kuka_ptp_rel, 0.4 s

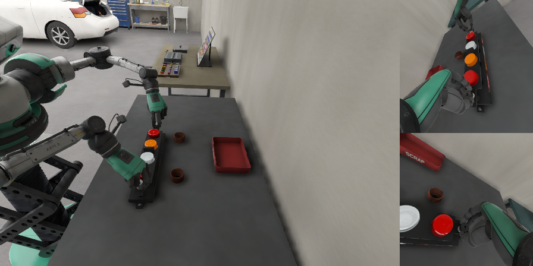R joints 113 53 -102 118 59 -82 88, 529 -173 85, 1 1 -100, 94 -33 0, 16, tips 14 31 124, 24 62 125, 5 61 125, -10 41 57, -22 41 52. L joints 109 60 -98 101 111 -56 -31, 528 171 85, 0 1 -100, -41 91 1, 15, tips 17 -31 124, 24 -60 125, 5 -62 125, -10 -41 57, -22 -41 52. Torso joints 201. Base. Camera 690 -605 596, 5 81 -58, 100 -2 5

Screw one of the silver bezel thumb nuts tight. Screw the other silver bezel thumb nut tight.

R: PTP_REL {A1 1.72, A2 -16.67, A3 -3.24, A4 -16.22, A5 14.74, A6 -21.91, A7 40.50}
R: GRIP(0.4)
R: SET_thumb({thumb_x -0.1, thumb_y -0.5, thumb_z 1.1})
R: SET_index({index_x -0.1, index_y 0.1, index_z 1.0})
R: SET_middle({middle_x 0.1, middle_y 0.7, middle_z 0.9})
R: SET_ring({ring_x 0.4, ring_y 0.8, ring_z -1.0})
L: PTP_REL {A1 -4.92, A2 -15.95, A3 5.83, A4 -23.99, A5 12.30, A6 -30.06, A7 -48.05}
L: GRIP(0.6)
L: SET_thumb({thumb_x -0.2, thumb_y 0.2, thumb_z 1.0})
L: SET_index({index_x 0.2, index_y -0.6, index_z 0.9})
L: SET_middle({middle_x 0.0, middle_y -1.0, middle_z 1.0})
L: SET_ring({ring_x -0.9, ring_y -1.0, ring_z -0.8})
